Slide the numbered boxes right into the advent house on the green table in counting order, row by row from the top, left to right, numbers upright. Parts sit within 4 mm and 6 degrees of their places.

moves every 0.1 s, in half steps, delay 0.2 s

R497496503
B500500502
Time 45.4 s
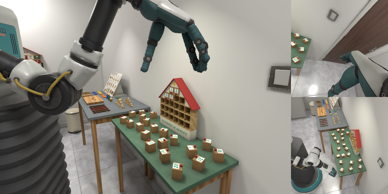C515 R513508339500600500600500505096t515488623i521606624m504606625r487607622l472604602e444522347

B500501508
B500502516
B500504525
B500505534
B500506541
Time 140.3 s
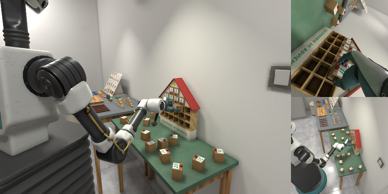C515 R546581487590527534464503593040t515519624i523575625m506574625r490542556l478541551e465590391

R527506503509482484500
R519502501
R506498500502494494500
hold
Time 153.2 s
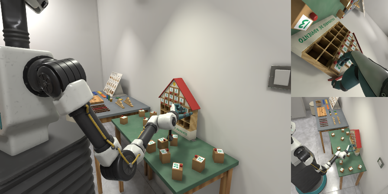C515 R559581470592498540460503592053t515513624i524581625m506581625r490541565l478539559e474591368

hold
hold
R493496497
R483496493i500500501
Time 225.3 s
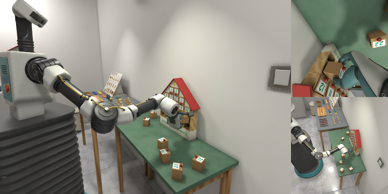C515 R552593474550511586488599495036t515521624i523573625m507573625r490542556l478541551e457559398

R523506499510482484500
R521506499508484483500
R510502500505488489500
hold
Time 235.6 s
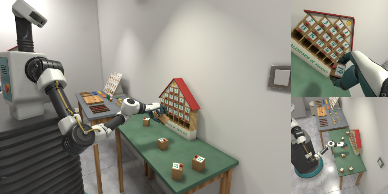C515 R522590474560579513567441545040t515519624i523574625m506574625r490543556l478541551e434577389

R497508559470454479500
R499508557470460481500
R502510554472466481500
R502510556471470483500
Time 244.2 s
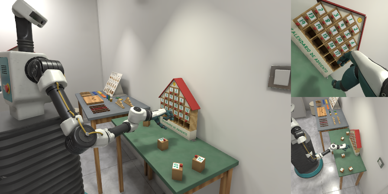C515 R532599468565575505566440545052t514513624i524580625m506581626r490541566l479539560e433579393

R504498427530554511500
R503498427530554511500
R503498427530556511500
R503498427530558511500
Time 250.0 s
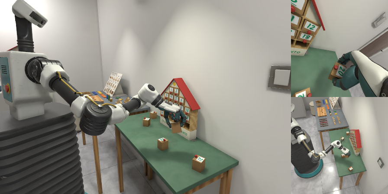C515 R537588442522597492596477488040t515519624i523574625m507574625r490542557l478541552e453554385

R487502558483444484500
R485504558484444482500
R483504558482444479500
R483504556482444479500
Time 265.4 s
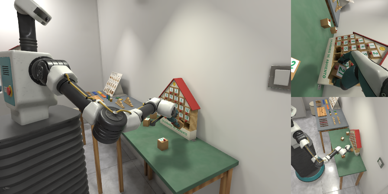C515 R542597471561572531474481595040t515519624i524574625m507574625r490542556l478542551e466559376

R459520615494500457500
R464528611490504465500
R470534594489504477500
R479538569491504487500
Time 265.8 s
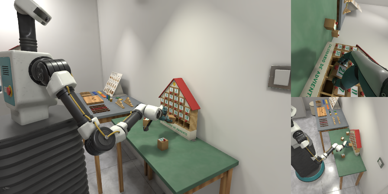C515 R534601496582546534465493593040t515519624i524574625m507574625r490542556l478542551e446588405

R489526536493502494500
hold
hold
hold
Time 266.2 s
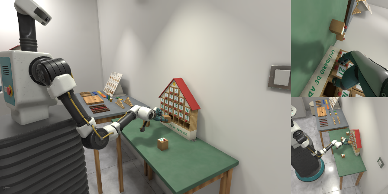C515 R531607508586541530467501594040t515519624i524574625m507574625r490542556l478542551e440592418

hold
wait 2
R500498500
hold
Rt502517497m499491498r499501500
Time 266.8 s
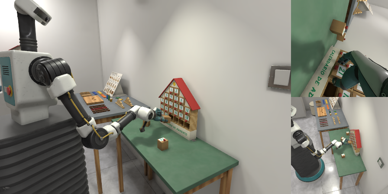C515 R531607508586541530467501594040t515519624i524574625m507574625r490542556l478542551e440592418

hold
hold
R496494499501500494500
R496494499502498490500
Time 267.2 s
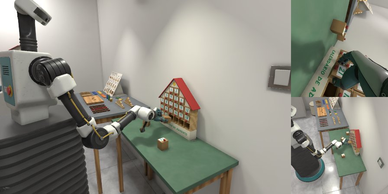C515 R531607508586541530467501594040t516519624i524574625m506574625r490543556l478542551e440592418

R498494501
R502492507
R508490510
R509490513
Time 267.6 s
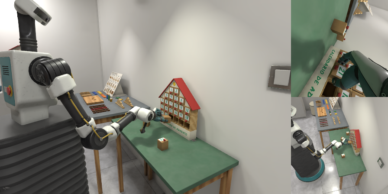C515 R531607508587537531466502594040t516519624i524574625m506574625r490543556l478542551e439592418

R509490513500500498500
R510492511501498496500
R515500508504490491500
R522506501508482485500
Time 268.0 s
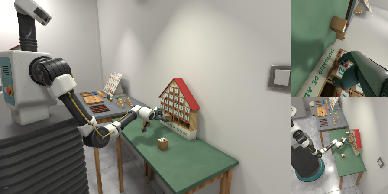C515 R533606510588537531466502594040t516519624i524574625m506574625r490543556l478542551e441591420

R527508501508480484500
R526506502508482485500t500518496m500493498
R516502502504488491500
hold
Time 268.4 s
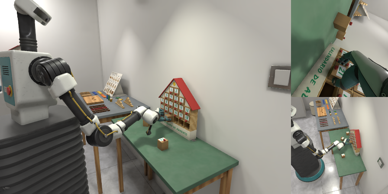C515 R537607511587528540458501591040t516518625i524574625m506573625r490543556l478542551e446589418

hold
R496496499500500500500
hold
R498496500t500509499i500496500m500496499
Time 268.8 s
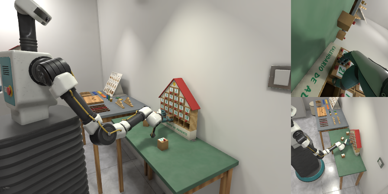C515 R539607512586524545453501588040t516519624i524574625m506574625r490543556l478542551e449587417

R498496501t500499500i500499500m500499500
Rt500498500i500502500m500502500
R498498501t500496500i500504500m500504500
R491500496t500496500i500506500m500507500r500499502l500499501
R478498490m500507500r501497503l501498505
R463498482500502498500t500498500m500505500r500498506l500499504
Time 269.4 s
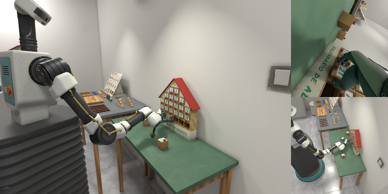C515 R540608512586524545453501588047t515515625i524577625m506576625r490543556l478542551e449587417

R456496479500504498500m500501500r500499504l501498504
R464492470500506500500m500499500r500500503l501499504
R486484466500508500500t500501500r500500502l501499504
R512484470r500500502
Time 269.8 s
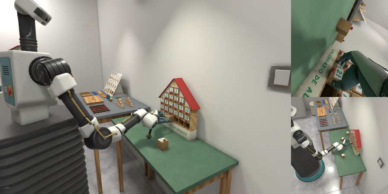C515 R533608508587524544454501589054t515512625i524580625m507582625r490540561l478539556e444590413

R532486487r500500502
R540492504r500500502l500500501
R536494513r500500502
R528496513r500500502
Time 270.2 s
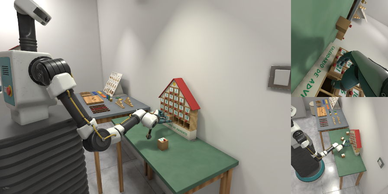C515 R536606504588524541457501590053t515513625i524580625m506581625r490540564l479539559e444589409

R518494511
R511494507
hold
hold
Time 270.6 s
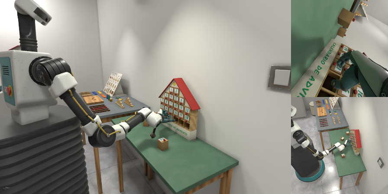C515 R542606506588524542457501590052t515513625i524580625m507580625r490540566l479539560e449587413

hold
R493496496
R482496491m499501501
R468496488
R458494485500502502500
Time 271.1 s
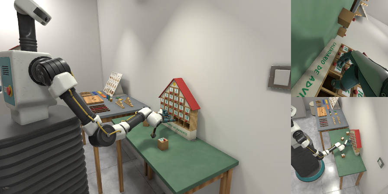C515 R542606506588524542457501590052t515513625i524580625m507580625r490540566l479539560e449587413

R461478482492504506500
R468464478486510515500m501500500
R475458469483524520500
R477466461484538523500
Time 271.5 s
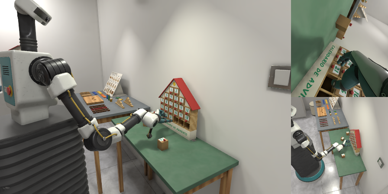C515 R535604503588528539458503591052t515513625i524580625m506581626r490540566l479539560e444590408

R477478453488550522500
R478488447491558520500
R478500441495562519500
R479506435499564518500
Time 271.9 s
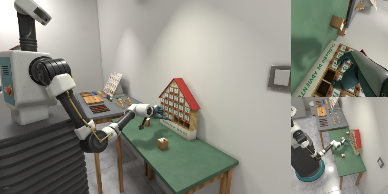C515 R531599495589542518477507597052t515513625i524581625m507581626r490540566l479539560e440592410

R481508429506564518500
R483510428510562519500
R486508431514560520500
R487504435517558523500
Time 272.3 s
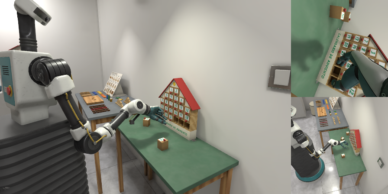C515 R527601482582554481517507598052t515513625i524581625m507581626r490540566l479539560e432595414

R489502437519558523500
R490500440521556524500
R492502442523556522500
R493506445524556520500
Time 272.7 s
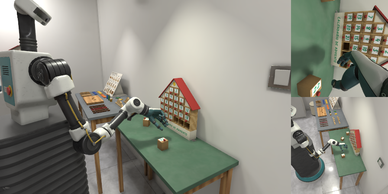C515 R524603468562568460553502585052t515513625i524581625m507581626r490540566l479539560e432595412

R493512453523548516500
R495516462519538513500
R498510477513522507500
R498502491503510503500
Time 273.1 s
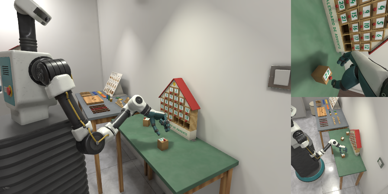C515 R522606456533582454581500558052t515513625i524581625m507581626r490540566l479539560e438592407

hold
hold
hold
R497518497
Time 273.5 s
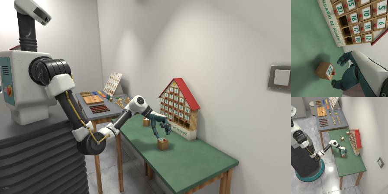C515 R522607454528585455585500552052t515513625i524581625m507581626r490540566l479539560e439592407

R495538495
R495552495500498500500
R498546500t500505500i500495500m500495500
R498534500
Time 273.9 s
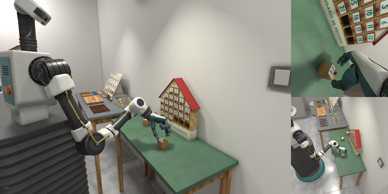C515 R522611453528585454585500552052t515513625i524581625m507581626r490540566l479539560e437592406

R498518500i500495500m500495500
R498506500t499504500i500495500m500495500
R498502501t499500500i500499500m500499500
Rt501507499i500497500m500497499r500500499l500500499
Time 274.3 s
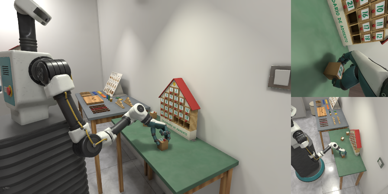C515 R522618453528585455585500553044t515517625i524576625m507577626r490540566l479539560e435593405

R498496500t502514498i499495499m499494498r500500497l501500497
R498484500t502518496i499492498m499492497
R500468502502502499500r500500497l501501497
R503438511516512494500t502518497i499490499m500491498r500500497l501501497
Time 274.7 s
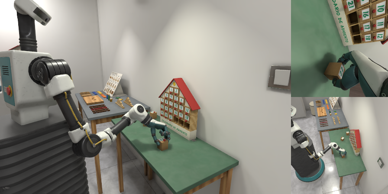C515 R522619453528585455585500553041t515519624i523575625m506575625r490540564l479539558e435593405

R509416521532524489500t501517497r500500497
R513406532542534488500r500500497l500500498
R515410539547538487500r500500497l500500498
R514426543549538487500
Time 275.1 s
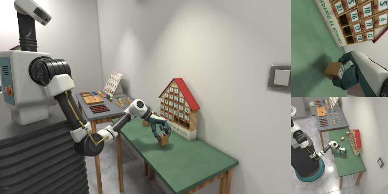C515 R523610455528588461588492546040t515519624i523575626m506574625r490540561l479540555e437592406

R512444542548538489500
R513464540548538489500r500501498l500501499
R512476542548538489500
R512488542548538489500
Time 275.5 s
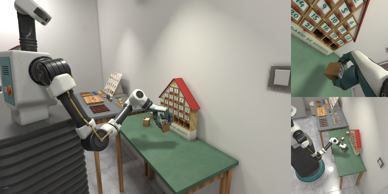C515 R526596464528595484595475517040t515519624i523574626m506574625r491540558l479540553e441591414

R510494542548536489500r499501499l500501499
R510500544550536490500
R510504544550538490500
R510506544550538490500i500491498r500502499
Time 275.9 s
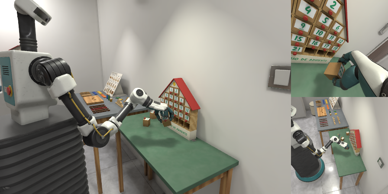C515 R529593473533594507593468483040t515519624i523574626m506574625r490541557l479541552e440591422

R510510544550536490500
R510514544552536490500
R510518544551536492500
R512524544551536492500
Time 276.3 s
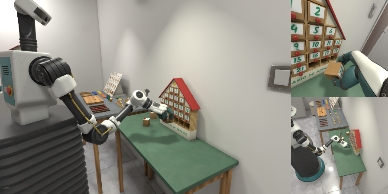C515 R532595484545584530581475447040t515519624i524574625m506574625r490543556l478542551e436591432

R514532543549536492500
R514546536543532494500
R514548528532524498500
R509534515517512498500
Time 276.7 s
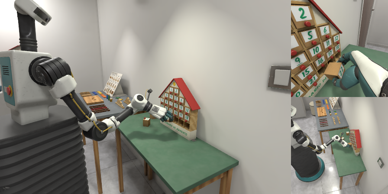C515 R535600492556571542567491426040t515519624i524574625m506574625r490543556l478542551e435590437

hold
hold
R496494499500500500500
hold
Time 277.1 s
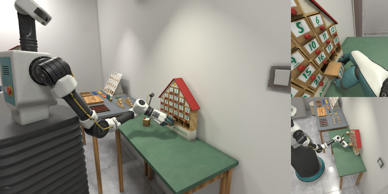C515 R537607496562564545558500419040t515519624i524574625m506574625r490543556l478542551e435589441

R500494500
R506492500500502500500
R511488499
R515488500
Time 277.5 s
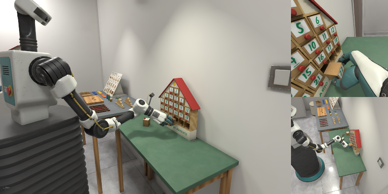C515 R537606496562564545558501419040t515519624i524574625m506574625r490543556l478542551e435589441

R516488502
R514490503500502498500
R513496507503506495500
R511502513507514487500
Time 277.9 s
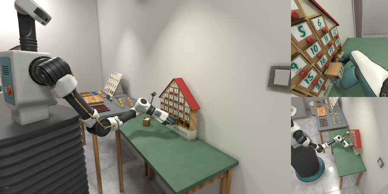C515 R541605496563564545558501418040t515519624i524574625m506574625r490543556l478542551e438588442

R512506519509518482500
R511506521509518482500
R508504517505512487500
R504500509504506493500
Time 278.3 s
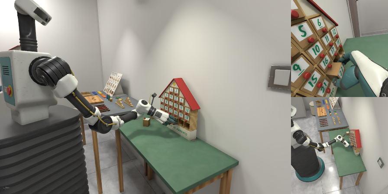C515 R544606498572556541550500413040t515519624i524574625m506574625r490543556l478542551e439585446

hold
hold
hold
R498496500500500500500t501509498i499495499m500496499
R498498500t500499500i500499500m500499500
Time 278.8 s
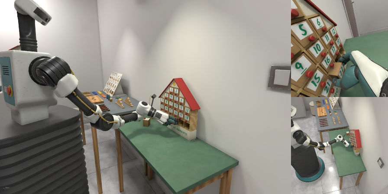C515 R545607500576552539546500411040t515519624i524574625m506574625r490543556l478542551e440583449

R498500500t500498500i500502500m500502500
R496500499t500496500i500504500m500504500
R485500494500502500500t500495500i500506500m500506500r500499502l500499501
R472498487500504500500i500505500r500497503l501497503
R458496479500510500500i500502500m500502500r500498506l501498505
R455494474500516500500r500499504
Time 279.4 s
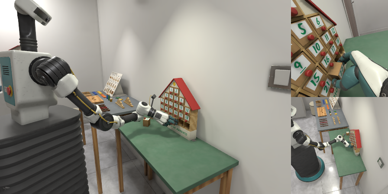C515 R545607500576552539546500411049t515515624i524579625m506579625r490543556l478541551e440583449

R473492468500520500500t500501500l500500502
R499490463500518500500t500501500r500500502l500500502
R525490473500512500500
R539492493r500500502
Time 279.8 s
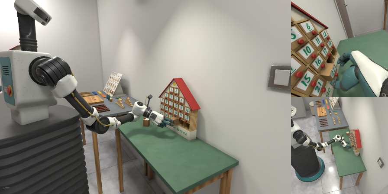C515 R538607495579552532537500407053t515513624i524581625m507581625r490541561l479539556e435586447

R543494511r500500502l500500502
R535496517r500500502
R526494513r500500502
R516494508l501500501
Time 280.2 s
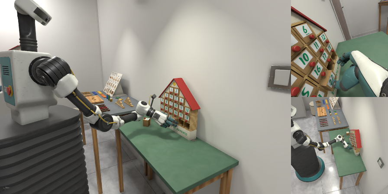C515 R545606493581552527532500405053t515513624i524581625m507581625r490541564l478539558e442582450

R507496504r500500501
Rt502499500
R501498502t502498500
Rt503498500
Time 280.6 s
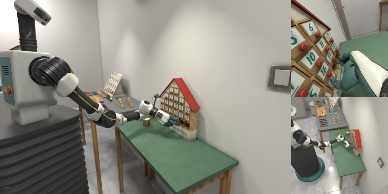C515 R548606494581552528533500405051t513514624i524581625m507581625r490541566l479539559e444580451

hold
R496498499t503497501
R487498495t504497501
R476496490
R462496486
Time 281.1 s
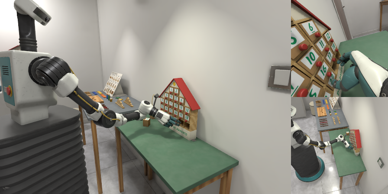C515 R548606494580552528533500406053t515513624i524581625m507581625r490541566l479539560e443581450

R463488482494498507500t499501500
R478476480485492519500
R498468477478486531500t498501500
R511474472473480541500
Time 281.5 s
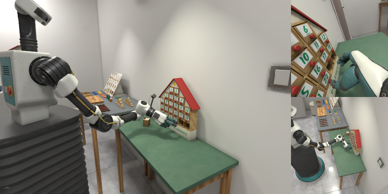C515 R542605491577558527535498406054t516512625i524581625m506581625r490541566l479539560e439585447

R514486468474478547500
R512490468473476549500
R501492471474476547500
R488492472476474548500
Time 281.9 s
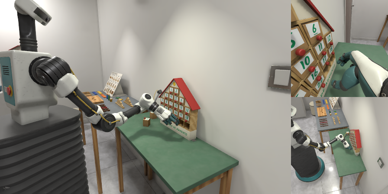C515 R543603486556579525547495412053t515513625i524581625m507581625r490541566l479539560e444583445

R472494481474474547500
R453494497470472544500
R441496514468472535500
R435498527466474527500
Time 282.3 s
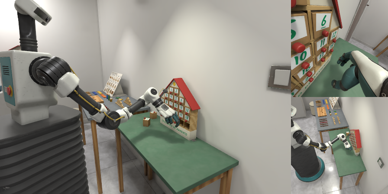C515 R538603481521597515565498424053t515513625i524581625m507581625r490541566l479539560e450579445

R448498528473480516500
R471496517
R489498503496496501500
hold
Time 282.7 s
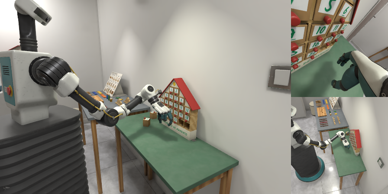C515 R528603485507600500575495434053t515513625i524581625m507581625r490541566l479539560e447578450

hold
B500500501
B501500508
B503501520
